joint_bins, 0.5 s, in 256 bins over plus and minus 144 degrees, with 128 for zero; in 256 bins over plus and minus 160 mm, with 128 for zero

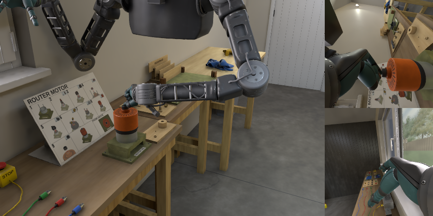R joints 6 27 28 142 49 -78 44, 476 -318 1425, 56 55 -62, 83 -40 39, 96, tips 15 -12 123, 21 106 124, 4 106 125, -13 107 122. L joints 34 35 -80 109 110 -52 -136, 227 -83 1065, 3 -79 -62, 94 22 -24, 0, tips 21 -44 80, 17 -51 125, 6 -44 74, -10 -40 67. Torso joints 756. Base. Camera 1167 596 1548, -81 -43 -40, -47 88 -1

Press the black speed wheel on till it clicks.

128 128 128 128 128 128 128 255 128 128 128 128 128 128 128 128 128 128 128 128 127 128 128 127 127 129 128 0 128 128 128 128 129 127 128 128 128 128 128 128 128 128 128 128
